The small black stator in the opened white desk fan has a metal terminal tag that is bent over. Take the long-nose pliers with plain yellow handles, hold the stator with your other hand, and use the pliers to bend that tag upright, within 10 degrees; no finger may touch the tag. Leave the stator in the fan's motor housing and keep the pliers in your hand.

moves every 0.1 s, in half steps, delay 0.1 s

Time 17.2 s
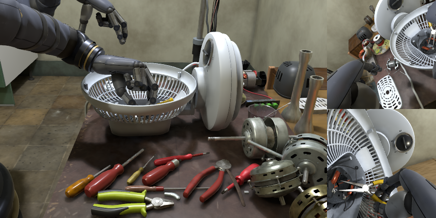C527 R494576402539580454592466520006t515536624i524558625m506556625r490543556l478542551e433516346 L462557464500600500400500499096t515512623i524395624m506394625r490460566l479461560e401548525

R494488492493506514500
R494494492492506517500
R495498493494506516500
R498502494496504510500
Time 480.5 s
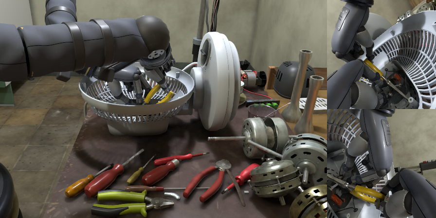C527 R506575424542585531465484592000t515541623i517553624m507545563r490543556l478542551e431532347 L490587423539592505408539500000t514460622i523452625m506443625r490459560l478460554e430511487

R497504499501502506500t500496500i499503500m500500502r500499501l500499501
R498506501501502508500t500494501i499506501r500500503l500500503
R497506499501502508500t500491501i499509501m500499507r500499504l500499504
R497506499501502506500t500492501i499508501m500499504r501497505l501498506
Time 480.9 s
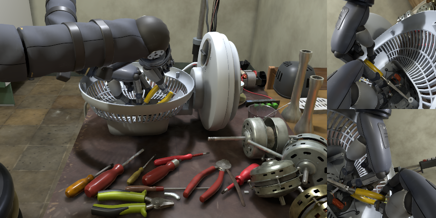C527 R505575424539587530467482593000t515537624i516557625m507545564r490543558l478542553e431532347 L490587423539592505408539500000t514460622i523452625m506443625r490459560l478460554e430511487

R497504499502502506500m499499507r500498506
R497504499503502507500m499500505r500500503l501499502
R497502499501502508500i500502500m500500505r500500503l500500502
R497502499501502508500t500499500m500500502r500500502
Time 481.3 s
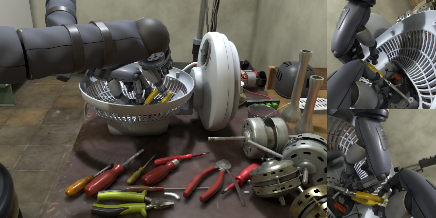C527 R503575423535588531469479593008t515530624i515563625m506543572r490541563l478540558e430533346 L490587423539592505408539500000t514460622i523452625m506443625r490459560l478460554e430511487

R499500498501502508500m500500502
R498502496501502508500m500500501
R499500498501502508500l501499501
R499500498501502508500
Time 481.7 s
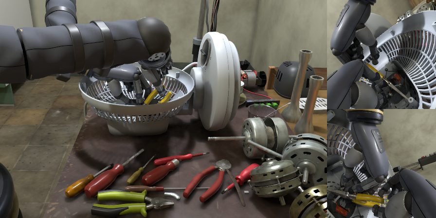C527 R502575423531590532472477593010t515529624i516565625m506543574r490541565l478540559e431532346 L490587423539592505408539500000t514460622i523452625m506443625r490459560l478460554e430511487

R499500498501502508500
R499500498502502506500
R499502498502502506500r500500501
R499502498
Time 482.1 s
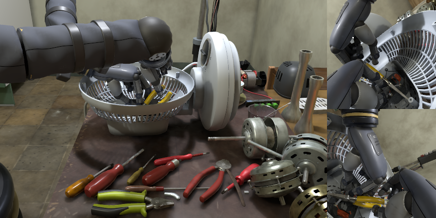C527 R501574422527591532474474593010t515529624i516565625m506543574r490541566l479539560e430532346 L490587423539592505408539500000t514460622i523452625m506443625r490459560l478460554e430511487

hold
hold
hold
R503506501496500506500t500502500i500499500
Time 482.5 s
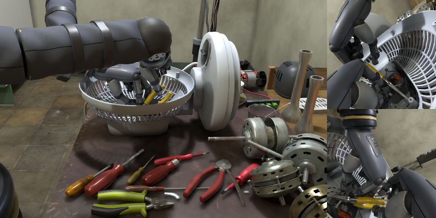C527 R501574422526591533475474593010t515529624i516565625m506543574r490541566l479539560e430533346 L490587423539592505408539500000t514460622i523452625m506443625r490459560l478460554e430511487

R503506501493500509500t500506499i500496499m500500498r500500498l500501498
R504504500493500509500t500502500i499500500m499500500r500499500l500500499
R504504500493500509500t500505499i500496499m500500498r500500498l500500498
R503506501491502510500t500497501i500501501m500500501r500500501l500500501
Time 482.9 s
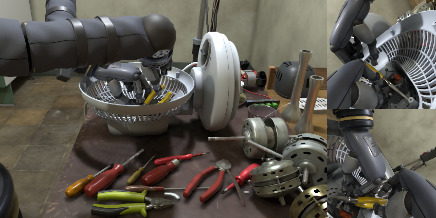C527 R501574422520594528477476594005t515533624i515563625m506543573r490540565l479539559e431530351 L490587423539592505408539500000t514460622i523452625m506443625r490459560l478460554e430511487

R503506503491502510500
hold
R503504501
hold
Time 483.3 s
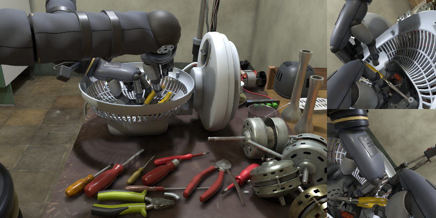C527 R501575422516596525479479595008t515531625i516564626m506543574r490540566l478539560e432528354 L490587423539592505408539500000t514460622i523452625m506443625r490459560l478460554e430511487

hold
Rt500506500i500495500
Rt500507500i500494500
Ri500494500
Rt500507500i501495500
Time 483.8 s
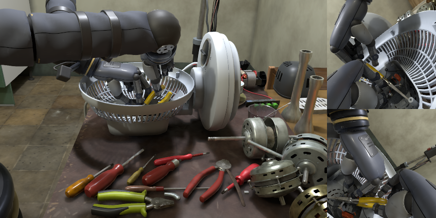C527 R501575422516596525479479595002t515535625i516560626m506543574r490540566l478539560e432528354 L490587423539592505408539500000t514460622i523452625m506443625r490459560l478460554e430511487

Rt500505498i501495498m500500499r500500499l501500499
Rt500505498i501494498m500500497r500500497l501500498
Rl501500497
Rt501505498m500500497r500500497
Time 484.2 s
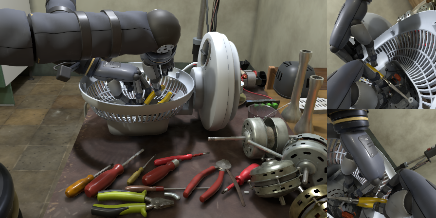C527 R501575422516596525479479595001t515536625i516559626m506543572r490540564l479539558e432528354 L490587423539592505408539500000t514460622i523452625m506443625r490459560l478460554e430511487

Rm500500497r500500497l500500498
hold
hold
hold
Rm500500499r500501499l500501499
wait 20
Rt501503499i500497499
Rt500501500i500499500
Rt500499500i500501500
Rt500498500i500503500
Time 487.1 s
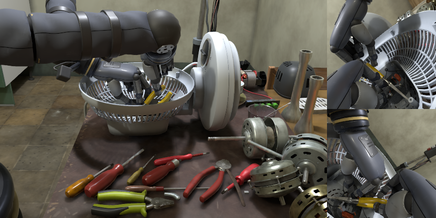C527 R501575422516596525478479595002t515535625i516559626m507544568r490541561l478540555e432528354 L490587423539592505408539500000t514460622i523452625m506443625r490459560l478460554e430511487

Rt500496500i500504500
Rt500496500i499504500
Rm500500501r500500501l500500501
Rm500500502r500500502l500499502
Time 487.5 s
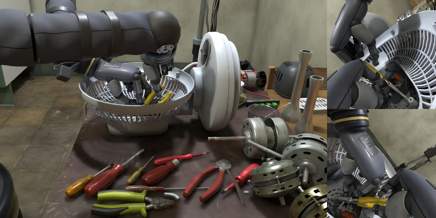C527 R501575422516596525479479595008t515530625i515564626m507544569r490541561l478540556e432528354 L490587423539592505408539500000t514460622i523452625m506443625r490459560l478460554e430511487

Rm500499503r500499503l501499503
Rm500499503r500499503
Rm500500502r500499503l500500502
Rm500500502l500500502
Rr500500502
Rm500500502
hold
R503506501m499501501
R503508501
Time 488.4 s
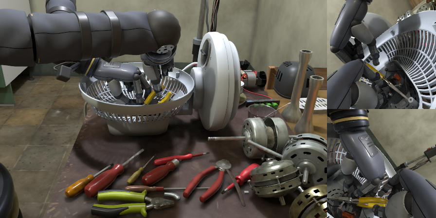C527 R501575422516596525479479595008t515530625i515564626m507543574r490540566l479539560e432528354 L490587423539592505408539500000t514460622i523452625m506443625r490459560l478460554e430511487

R503508501
R503508501
hold
hold
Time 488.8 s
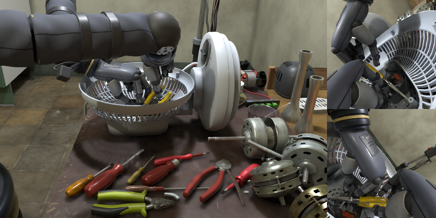C527 R501576422516596525479479595009t515530625i515564626m506543574r490540566l479539560e432528355 L490587423539592505408539500000t514460622i523452625m506443625r490459560l478460554e430511487

hold
Rt500506500i501493500
hold
Rt500506500i501492500
Rt500502499
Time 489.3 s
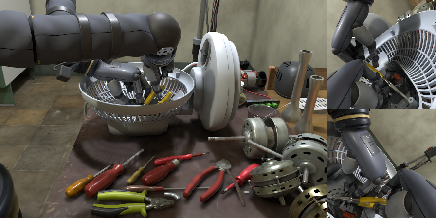C527 R501576422516596525479479595002t515534625i516559627m506544574r490540566l479539560e432528355 L490587423539592505408539500000t514460622i523452625m506443625r490459560l478460554e430511487

Rt501505498i501493497m500500499r500500499l500500499
R504504500m501500497r500500497l500500497
Rt501508498i501493498
Rt501507499i501494499m500500497r500500497
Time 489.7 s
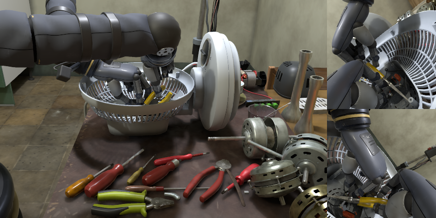C527 R501576422516596525479479595002t515534624i516557626m506544572r491540564l479539557e432528355 L490587423539592505408539500000t514460622i523452625m506443625r490459560l478460554e430511487

Rm500500497l500501498
hold
Rm500500498r499501498
hold
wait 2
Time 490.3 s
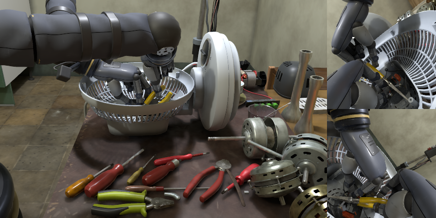C527 R501576422516596525479479595001t515534625i516558626m506544568r490541561l478540555e432528355 L490587423539592505408539500000t514460622i523452625m506443625r490459560l478460554e430511487

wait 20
Rt501512497i501490497
Rt502516495i502485495m500500498r500501498l501500498
Rt502517494i502483494m500500497r500501497l501501498
Ri503483494
Rm500500497r500501497l500501498
hold
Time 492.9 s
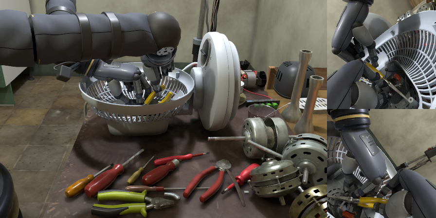C527 R501576422516596525478479595000t515535625i516557626m506544565r490542558l478542552e432528355 L490587423539592505408539500000t514460622i523452625m506443625r490459560l478460554e430511487

hold
Rm500501498r500501499l500500499
R501502502499500498500
R501502502500502496500
R502500499499502494500
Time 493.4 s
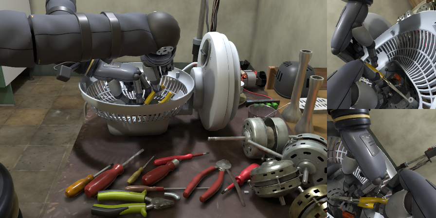C527 R501575422518595524478480596000t515536625i516557626m506545563r490543556l478542551e432529353 L490587423539592505408539500000t514460622i523452625m506443625r490459560l478460554e430511487

R502500499499502494500
R501498502501502493500
R500498500502504495500
R502498499502504495500
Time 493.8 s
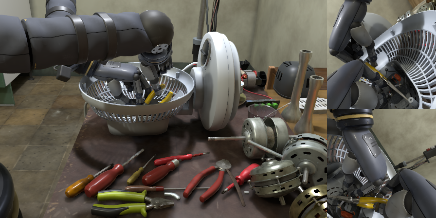C527 R501575422523594524479480596000t515536625i516557626m506545563r490543556l478542551e431530348 L490587423539592505408539500000t514460622i523452625m506443625r490459560l478460554e430511487

hold
R503502501502500499500
hold
R503502501500500500500
hold
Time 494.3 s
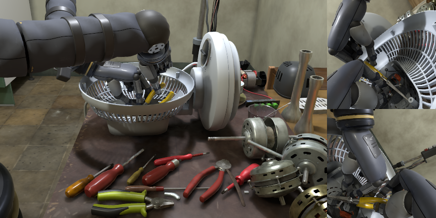C527 R501574422525593525480480596001t515535625i517557626m506545563r490543556l478542551e431531346 L490587423539592505408539500000t514460622i523452625m506443625r490459560l478460554e430511487

R502500499501502497500
R502498499502502495500
R502498499501502493500
R501496502501504493500t503516495
